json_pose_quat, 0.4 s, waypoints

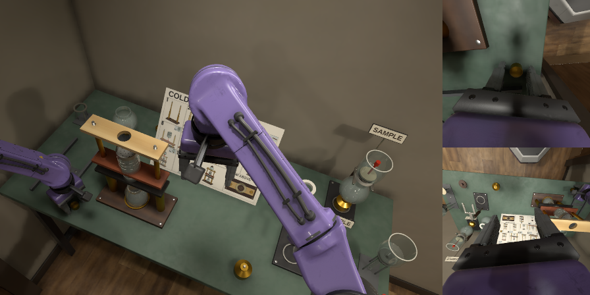R 431 -158 1203, 0 0 -100, -18 98 0, 74. L 467 279 719, 0 0 -100, -94 34 0, 46. Base. Camera 105 -226 1729, 60 9 -79, 28 -95 11
{"right": {"position": [0.431, -0.158, 1.203], "rotation": [0.001, -0.090, 0.996, 0.000], "gripper": 0.074}, "left": {"position": [0.467, 0.279, 0.719], "rotation": [0.001, 0.575, -0.818, 0.000], "gripper": 0.046}, "base": [0.000, 0.000, 0.000]}

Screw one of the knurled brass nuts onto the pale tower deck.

{"right": {"position": [0.431, -0.159, 1.203]}, "left": {"position": [0.467, 0.279, 0.717], "rotation": [0.000, 0.575, -0.818, 0.001]}}
